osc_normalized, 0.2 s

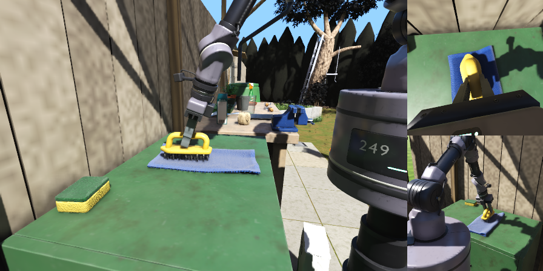R 448 -395 69, 16 -35 -92, -64 -75 17, 26. Camera 727 156 251, -51 -82 -26, -85 53 -1

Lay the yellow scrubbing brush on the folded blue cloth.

[0.000, 0.000, 0.000, 0.000, 0.000, 0.000, -0.03]
